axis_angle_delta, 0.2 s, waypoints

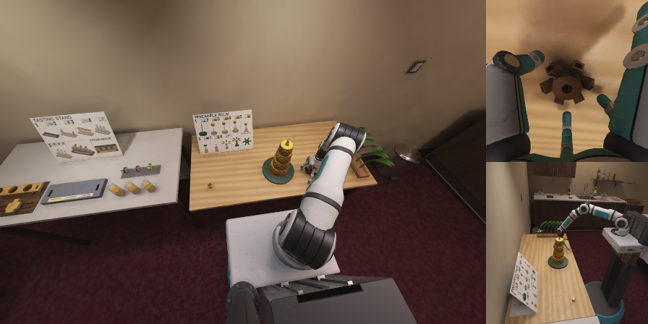R 532 -391 796, 0 0 -100, 75 66 0, 110, tips 0 -63 147, 113 -36 129, 37 51 147, -37 51 147, -108 -35 133. Base. Camera 13 174 1786, 55 -8 -83, -14 -99 0

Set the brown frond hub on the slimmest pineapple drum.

position: 0.0 0.0 -1.3; rotation: -0.75 -0.67 0.01 0.2; gripper: 11.1; thumb: 0.0 0.0 0.0; index: 0.0 0.0 0.0; middle: 0.0 0.0 0.0; ring: 0.0 0.0 0.0; little: -0.4 -0.1 -0.4
